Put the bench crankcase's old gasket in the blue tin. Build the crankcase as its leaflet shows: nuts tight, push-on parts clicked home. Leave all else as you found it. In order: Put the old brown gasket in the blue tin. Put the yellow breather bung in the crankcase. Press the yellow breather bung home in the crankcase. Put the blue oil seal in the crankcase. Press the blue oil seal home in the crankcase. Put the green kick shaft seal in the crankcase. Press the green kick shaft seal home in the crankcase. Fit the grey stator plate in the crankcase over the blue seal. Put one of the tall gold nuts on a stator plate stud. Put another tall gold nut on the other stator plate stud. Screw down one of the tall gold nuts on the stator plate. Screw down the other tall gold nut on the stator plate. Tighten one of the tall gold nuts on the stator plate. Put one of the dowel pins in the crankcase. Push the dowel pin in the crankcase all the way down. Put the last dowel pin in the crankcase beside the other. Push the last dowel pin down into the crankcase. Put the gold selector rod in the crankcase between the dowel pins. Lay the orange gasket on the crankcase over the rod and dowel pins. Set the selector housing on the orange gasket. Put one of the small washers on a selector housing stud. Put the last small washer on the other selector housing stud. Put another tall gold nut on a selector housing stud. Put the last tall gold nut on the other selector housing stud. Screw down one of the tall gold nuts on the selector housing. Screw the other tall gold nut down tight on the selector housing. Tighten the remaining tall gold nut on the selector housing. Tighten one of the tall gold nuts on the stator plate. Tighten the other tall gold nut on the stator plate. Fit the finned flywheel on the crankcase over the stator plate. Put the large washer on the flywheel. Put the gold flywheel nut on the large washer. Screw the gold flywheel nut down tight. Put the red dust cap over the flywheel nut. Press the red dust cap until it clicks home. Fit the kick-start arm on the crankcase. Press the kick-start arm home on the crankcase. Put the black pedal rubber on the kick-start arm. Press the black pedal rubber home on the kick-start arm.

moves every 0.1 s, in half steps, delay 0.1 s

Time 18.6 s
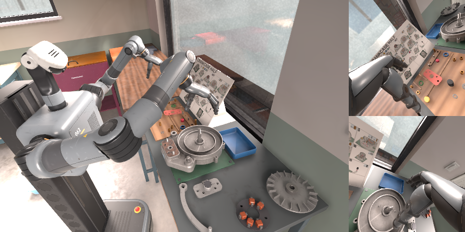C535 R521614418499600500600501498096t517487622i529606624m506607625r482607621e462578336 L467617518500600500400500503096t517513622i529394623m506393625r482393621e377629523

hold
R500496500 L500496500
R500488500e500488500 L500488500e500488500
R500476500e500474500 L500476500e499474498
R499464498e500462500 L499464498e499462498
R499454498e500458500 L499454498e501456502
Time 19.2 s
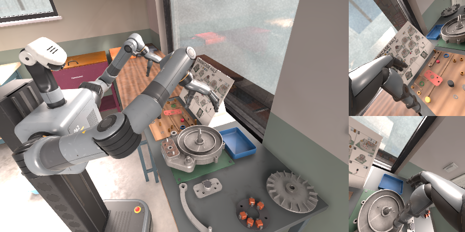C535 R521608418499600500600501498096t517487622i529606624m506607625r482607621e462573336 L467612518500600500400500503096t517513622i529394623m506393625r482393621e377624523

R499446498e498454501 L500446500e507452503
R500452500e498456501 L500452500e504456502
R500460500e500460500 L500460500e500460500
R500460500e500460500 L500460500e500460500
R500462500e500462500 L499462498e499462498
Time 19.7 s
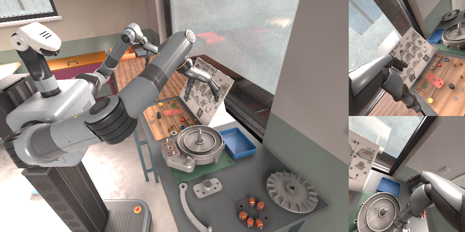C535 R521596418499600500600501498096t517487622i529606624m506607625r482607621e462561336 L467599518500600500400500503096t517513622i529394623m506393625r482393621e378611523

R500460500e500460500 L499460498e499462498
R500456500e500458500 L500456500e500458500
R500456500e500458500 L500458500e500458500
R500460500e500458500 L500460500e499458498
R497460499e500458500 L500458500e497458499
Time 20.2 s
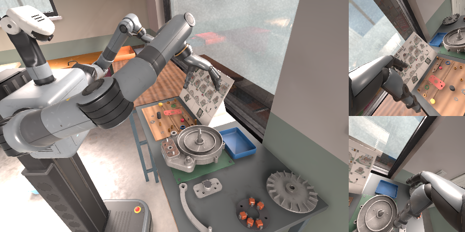C535 R521584418499600500600501498096t517487622i529606624m506607625r482607621e462550337 L467587518500600500400500503096t517513622i529394623m506393625r482393621e378600523

R499460498e500458500 L500458500e500458500
R500458500e500458500 L499458498e500460500
R500458500e500458500 L499458498e500460500
R500462500e500460500 L500464500e497462499
R500472500e501466497 L498472501e493466497
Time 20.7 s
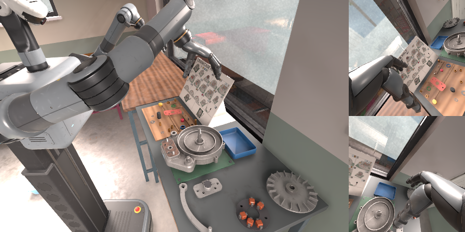C535 R521573418499600500600501498096t517487622i529606624m506607625r482607621e462538336 L467576518500600500400500503096t517513622i529394623m506393625r482393621e378588523

R500484500e501480497 L498484501e496480498
hold
L502500499
hold
hold
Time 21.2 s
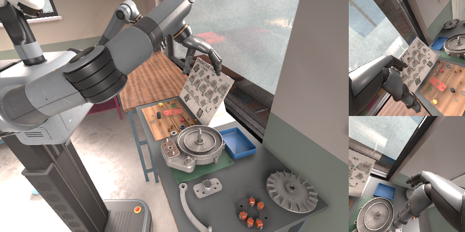C535 R521571418499600500600501498096t517487622i529606624m506607625r482607621e462536336 L467574518500600500400500503096t517513622i529394623m506393625r482393621e377586523

hold
B500500498
R499500498 B498500491
B495500481
B493500469
R497498495 B491500459
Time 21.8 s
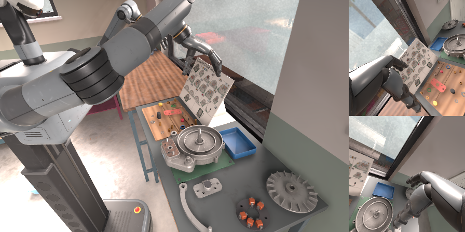C535 R520571413499600500600501494096t517487622i529606624m506607625r482607621e457536332 L470574515500600500400500507096t517513622i529394623m506393625r482393621e382586522

R499498494 L500498496 B489501450
L501498494 B487501443
B486501437
R497498499 B484501432
R497498499 B483501427
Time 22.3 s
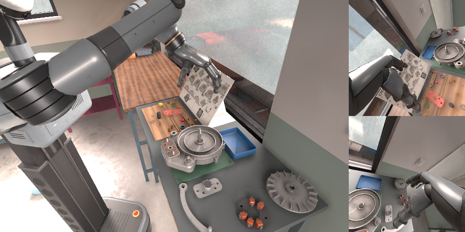C535 R513571382499600500596501474096t517487622i529606624m506607625r482607621e433536316 L486574492499600500404500528096t517513622i529394623m506393625r482393621e402586518

B483501423
B482501421
B482502421
B482502423
B483501426
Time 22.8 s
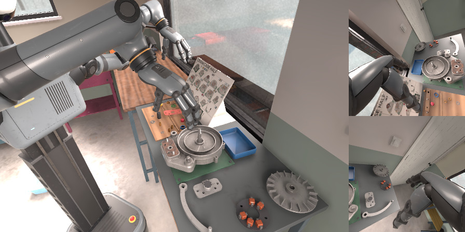C535 R492571343499600500584501446096t517487622i529606624m506607625r482607621e396536303 L499574456499600500416500555096t517513622i529394623m506393625r482393621e426586506

B484501431
B485501435
B486501440
B488501448
B491501458
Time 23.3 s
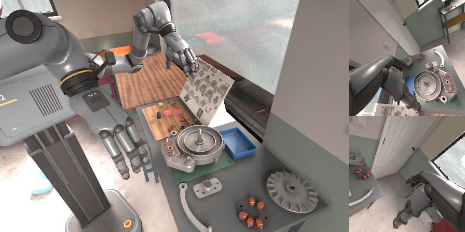C535 R466571317500600500568501427096t517487622i529606624m506607625r482607621e364536302 L500574425500600500433500574096t517513622i529394623m506393625r482393621e442586492

L501500502 B493501467
R504500502 B495501477
L502500503 B497501487
R504500502 B501501495
B509501497
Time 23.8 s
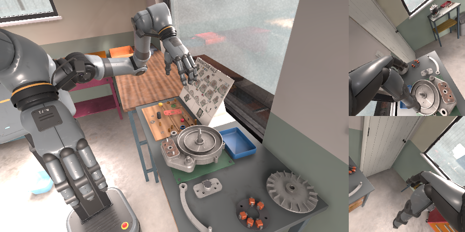C535 R455571309500600500561501421096t517487622i529606624m506607625r482607621e355536303 L499574413500600500440500580096t517513622i529394623m506393625r482393621e447586486

L502502499 B521501492
B533500485
B544499478
B552499475
B557499476
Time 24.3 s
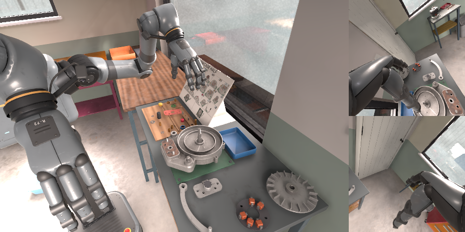C535 R461571292500600500558500419096t517487622i529606624m506607625r482607621e361536287 L509574395500600500443500582096t517513622i529394623m506393625r482393621e462586466

R498500497 B560499476
B561498475
B558498476
B553498479
L497498499 B546499483
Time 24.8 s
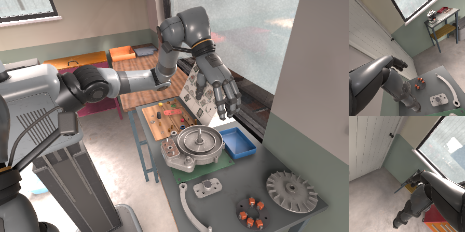C535 R469571255499600501551501414096t517487622i529606623m506607625r482607621e369536260 L526574353499600500450500587096t517513622i529394623m506393625r482393621e484586429

R498498504 B536499487
B525499491
B513499496
R496494512 B503499503
B499499509
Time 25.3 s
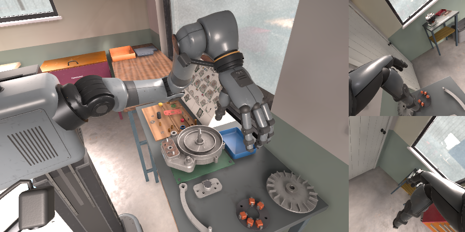C535 R472571238499600501547501412096t517487622i529606623m506607625r482607621e372536250 L533574334499600501454499589096t517513622i529394623m506393625r482393621e492586416

B499499517
L501500502 B501499524
L504502500 B501499531
B501499537
R501500502 L499500503 B501499543
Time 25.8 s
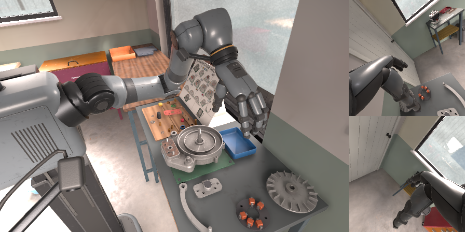C535 R481571247500600501554501416096t517487622i529606623m506607625r482607621e382536249 L534574347500600500447499585096t517513622i529394623m506393625r482393621e486586426

B501499549
B501499554
B501499559
R503500501 B501499564
L500500500 B502499569
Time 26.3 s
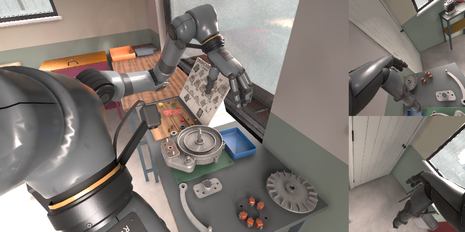C535 R502571269499600500570501429096t517487622i529606623m506607625r482607621e406536252 L533574378500600500431500572096t517513622i529394623m506393625r482393621e470586446

B502499573
L499500503 B502499577
B502499580
B502499581
B502499583
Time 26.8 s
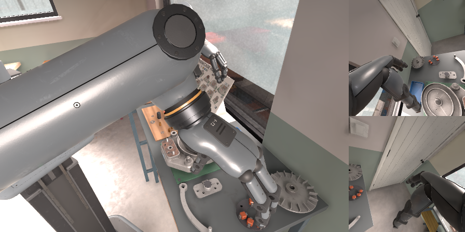C535 R523571306499600500587501451096t517487622i529606623m506607625r482607621e436536262 L522574419499600500413500550096t517513622i529394623m506393625r482393621e441586467

B502499585
B502499584
B502499583
B502499582
B502499581
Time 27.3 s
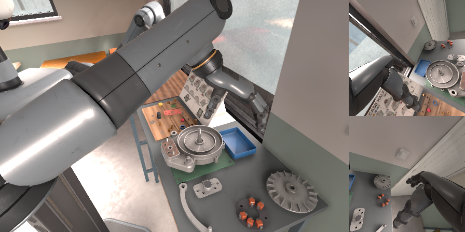C535 R533571352499600500598501481096t517487622i529606623m506607625r482607621e464536283 L496574459500600500402500520096t517513622i529394623m506393625r482393621e405586479

B502499578
B503499575
B503499571
B502499568
B502499563
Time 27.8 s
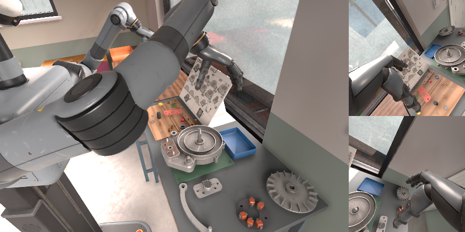C535 R529571394499600500600501510096t517487622i529606623m506607625r482607621e482536308 L464574487500600500400500492096t517513622i529394623m506393625r482393621e371586480

B502499557
B502499550
B502499545
R502500496 L502498496 B502499538
B501499532
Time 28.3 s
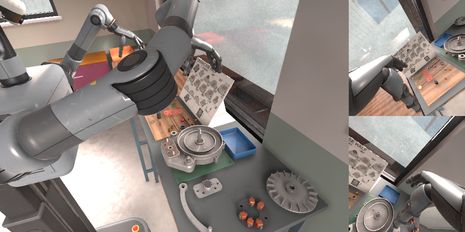C535 R519571422500600499596501530096t517487622i529606623m506607625r482607621e490536328 L436574500500600499404500472096t517513622i529394623m506393625r482393621e348586475

R501500497 B501499525
L502500499 B501499517
R502500496 B501499510
hold
R502500496
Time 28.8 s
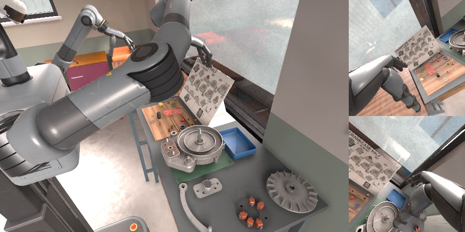C535 R514571432500600500593501537096t517487622i529606623m506607625r482607621e492536334 L426574504500600500406500465096t517513622i529394623m506393625r482393621e342586473

hold
hold
hold
hold
hold
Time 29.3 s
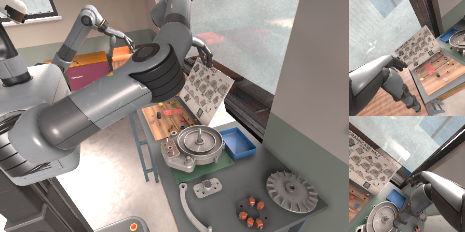C535 R514571432499600500593501536096t517487622i529606623m506607625r482607621e492536333 L427574503500600500406500465096t517513622i529394623m506393625r482393621e342586473

B500500500
R500500500
R496504505504500502500
R490508513510500505500
R484514519516502511500e504510495
R477518528522502517500e504508495
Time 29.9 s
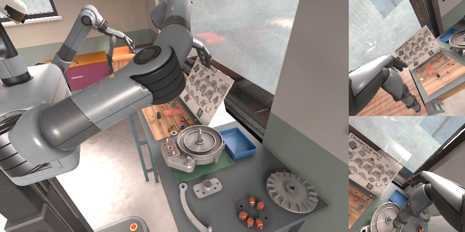C535 R512573434495600507593503536096t517487622i529606623m506607625r482607621e492537333 L427574503500600500406500465096t517513622i529394623m506393625r482393621e342586473

R470522535527504521500e506516491
R461522540534506528500e509522492
R454522544538508535500e511530491
R447518547542512542500e512534488
R440512548548516551500e512536488
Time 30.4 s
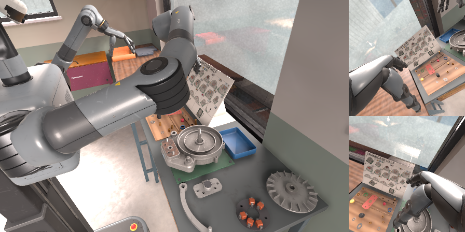C535 R499578447468587539593520532096t517487622i529606623m506607625r482607621e495544331 L427574503500600500406500465096t517513622i529394623m506393625r482393621e342586473

R438502548548518560500e510536487
R437492543550522570500e510540482
R441480538551526579500e510546482
R449470531550528589500e509548480
R461458524549530599500e507544477
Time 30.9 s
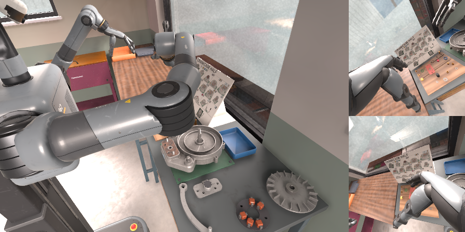C535 R482572460442524577570564532096t517487622i529606623m506607625r482607621e497555327 L427574503500600500406500465096t517513622i529394623m506393625r482393621e342586473

R473448514546532610500e505550478
R485436507544532621500e503550482
R500430496542530629500e501546483
R515432486540528637500
R531448478537528641500
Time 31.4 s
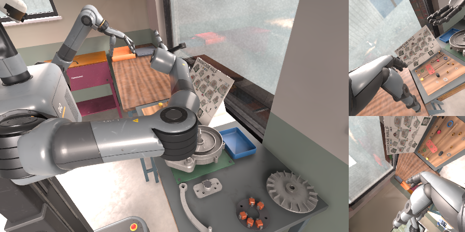C535 R482552461493445583484583554096t517487622i529606623m506607625r482607621e498567322 L427574503500600500406500465096t517513622i529394623m506393625r482393621e342586473

R546466472535526645500
R559494466534526648500e495544489
R563522461532526644500e494542487
R560548456531528643500e494536487
R550574455528532638500e494534490
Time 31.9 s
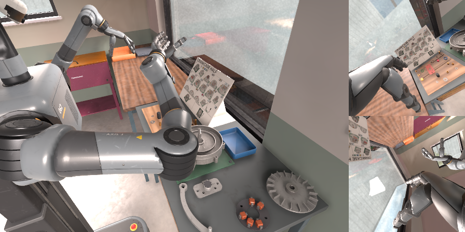C535 R501555451579481559440495580096t517487622i529606623m506607625r482607621e497577318 L427574503500600500406500465096t517513622i529394623m506393625r482393621e342586473

R538592451526536630500e492536491
R524604448524540624500e491536489
R509610443521544614500e491532489
R494612440514548604500e492530491
R480610437511550594500e490528492
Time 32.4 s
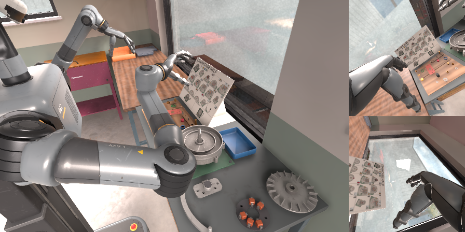C535 R506586435569566531514446583096t517487622i529606623m506607625r482607621e495586315 L427574503500600500406500465096t517513622i529394623m506393625r482393621e342586473

R470602436506550583500e490524492
R464590438502548572500e491522494
R461580437497546560500e492520495
R460568438494544551500e493516497
R460556442491540543500e493514497
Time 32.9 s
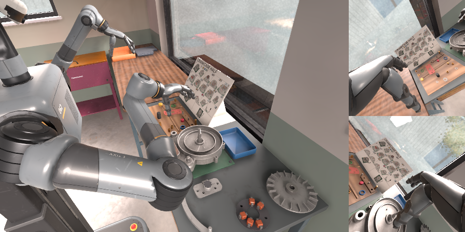C535 R495611417523597510576475560096t517487622i529606623m506607625r482607621e492592312 L427574503500600500406500465096t517513622i529394623m506393625r482393621e342586473

R464546449490536534500e494512499
R468536456491530527500e494510499
R473526463491524520500e496510498
R479518470492518514500e497508499
R487512480495512508500e497504499
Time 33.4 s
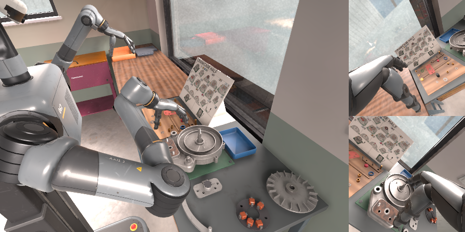C535 R486621405501600499592500538096t517487622i529606623m506607625r482607621e491596311 L427574503500600500406500465096t517513622i529394623m506393625r482393621e342586473

R493506488498506504500e498500501
hold
R500500500498500501500
hold
hold
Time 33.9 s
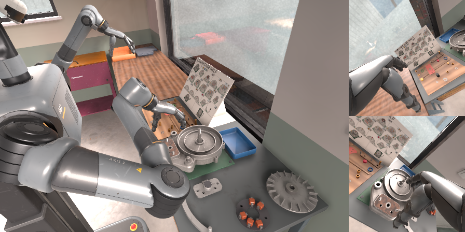C535 R485622403498600498593502536096t517487622i529606623m506607625r482607621e491596311 L427574503500600500406500465096t517513622i529394623m506393625r482393621e342586473

R500500500 Lm500501500
Lm500515500r501508501
Lm500547486r503537497
Li500501500m500556466r505563472
Lm500544454r504557453
Lm500520463r502530451
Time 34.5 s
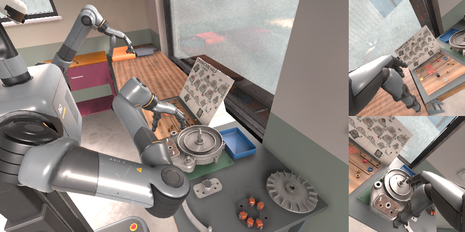C535 R485622403499600498593502536096t517487622i529606623m506607625r482607621e491596311 L427574503500600500406500465076t517513622i529395624m506445603r486444609e342586473

hold
hold
Lr500500496
hold
Rr501492501
Rr503463497
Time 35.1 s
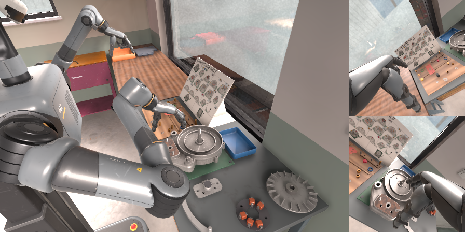C535 R485622403499600498593502536096t517487622i529606623m506607625r482607621e491596311 L427574503500600500406500465071t517513622i529395623m506456575r487460567e342586473

Rr505437472
Rr504445451
Rr502470454
Rr500493473
hold
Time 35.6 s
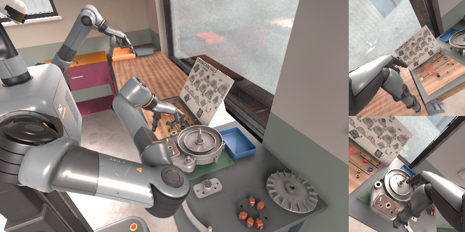C535 R485622403499600498593502536096t517487622i529606623m506607625r487540575e491596311 L427574503500600500406500465071t517513622i529395623m506456575r487460567e342586473

Rr500500494
R497504499501500497500t500505501i499495501m500494500 L503506501t500495502i499511502
R492510498503500493500t500511502i499489501m500489500 L508516505t500489502i498516500
R486516497504500491500t500513502i499489501m500488500 L515530509500502500500t500489502i499515498
R482524494505500485500t500512501i499488500m500488500 L523546514t500490501i499512492
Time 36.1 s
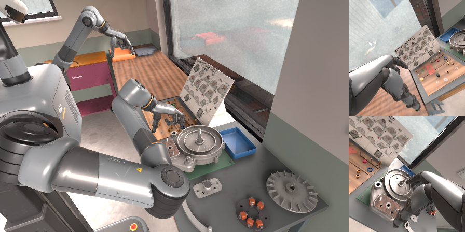C535 R484623403502600499593499536089t517493623i528598625m506599625r487540567e490596310 L428577504500600500406500465057t517506624i528408625m506456575r487460567e342587473

R477534493508502479500i499488500m500488500 L533562520500504500500t500491496i499511485
R469542491510502475500i499489500m500488500 L540574523500504500500t500491492i499511487
R466546490510500475500t500503498i499488500m500488500 L543582525500504500500t500490488i499510492
R469544491509500476500t500508499i499488500m500488500 L545588527502504499500t500489487i500504498
R471538492508500479500t500511500i499488500m500488500e494512509 L546588526502504499500t500489491i500503500
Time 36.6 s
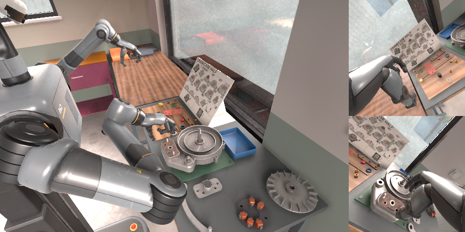C535 R477633401523597507591476534060t517504624i527580625m506581625r487540567e488601310 L438596510499600499405499469033t517490615i527425609m506456575r487460567e343589472

R475532494507500481500t500512500i499490500m500488500 L546590526500504500500t500498501i500504499m500500499r500500499
R483524496505500485500t500511500m500495500 L547588527502504499500t500492501i499511496m500500497r500500498
R489520497504500491500t500510500m500496500 L547588527501504497500t500499498i500501500m500500499r500499500
R493514497501500494500t500499500i500498500 L547590527501504497500t500500496i500497501m500500501r500500501
R498510497t500508498i500494498m500493498r500500499 L547588527502504499500r500500501
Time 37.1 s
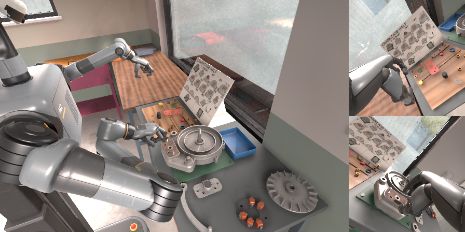C535 R473641400537592513587461532032t517520624i525569625m506569625r487540567e486604312 L450621517499600499404499472020t517480610i526432608m506456574r487460566e349592475

R499508498t500502500i500499500m500499500r500500499 L546586526502504499500t500499499m500500501
Rt500505500i500501500r500500501 L543580525502504499500
Rt500502500i500501500m500501500r500500501 L537574522500504500500
Rt501515497i500494499m500494498r500500498 L529562517
Rt500502500i500501500m500501500r500500499 L521546511501502497500
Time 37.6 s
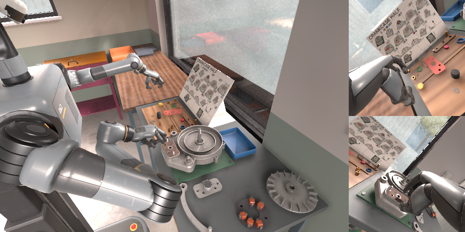C535 R472642400537592512586461532025t517525623i525567624m506567624r487540567e486604312 L462644524498600499403498476022t517480608i526427609m506456575r487460567e361597478

L510532505
Rr500500501 L504520502
R500500500 L501514502
L500508500
hold
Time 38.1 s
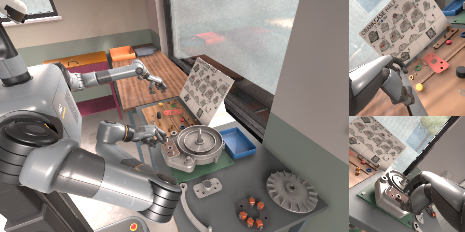C535 R472642400537592512586461532025t517526623i525568624m506568624r487540566e486604312 L464651525499600499403499477022t517480608i526427609m506456575r487460567e363600477

hold
hold
hold
R504508500
R508518502
R512526504502500499500
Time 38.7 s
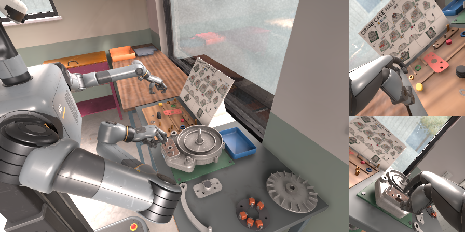C535 R473644400537592512587461532025t517526623i525568624m506568624r487540566e486604312 L464651525499600499403499477022t517480608i526427609m506456575r487460567e363600477

R514528503e501500497
R511524503e502498499
R508516502
R506510501 L500500500
R504508500
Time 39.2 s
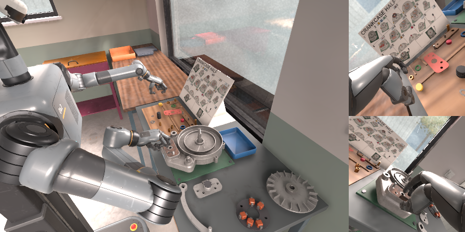C535 R476649401537592513586460531025t517526623i525568624m506568624r487540566e485605311 L464651525499600499403499477022t517480608i526427609m506456575r487460567e363600477

hold
R500502500
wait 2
Rt500503500i500498500m500498500
Rt500505500i500496500m500495500
hold
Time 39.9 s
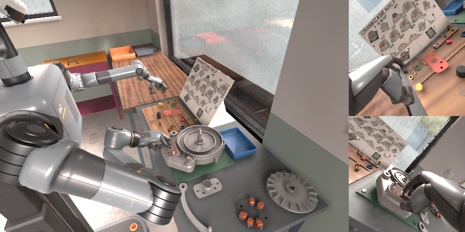C535 R476650401537592513586460531021t517528623i525566624m506566624r487540566e485605311 L464651525499600499403499477022t517480608i526427609m506456575r487460567e363600477

Rt500504500i500496500m500495500
Rt500503500i500496500m500495500
Rt500503500i500496500m500495500
Rt500503500i500496500m500495500
Rt500504500i500496500m500495500
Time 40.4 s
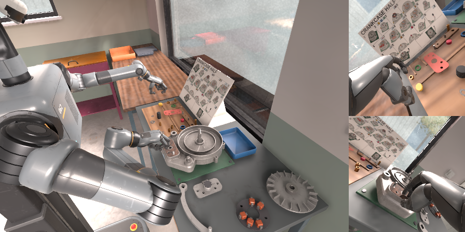C535 R476650401537592513586460531009t517533623i525560624m506559624r487540566e485605311 L464651525499600499403499477022t517480608i526427609m506456575r487460567e363600477

Ri500496500m500495500
Rt500504500i500495500m500497500
Rt500504500i500495500m500501500
Ri500495500m500501499
Rt499504500i500500499
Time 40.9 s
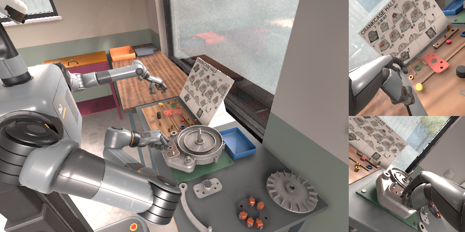C535 R476650401537592513586460531001t517539623i524555625m506557625r487540566e485605311 L464651525499600499403499477022t517480608i526427609m506456575r487460567e363600477

Rt499500500i500498499m500498499
Rt500503498i500496498m500496499r500500499
Rt501507497i499493498m500494498r500500497
Rt501510497i499492498m500494498
Rt501509497r500500497
Rr500500497
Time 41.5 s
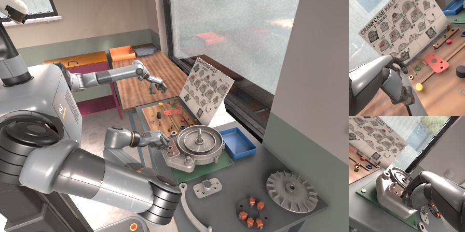C535 R476650401537592513586460531000t517541623i524555625m506555624r487540564e485605311 L464651525499600499403499477022t517480608i526427609m506456575r487460567e363600477

R499498498
R499492498r500500497
R499486498r500500497
R500482500
R500480500r500501498
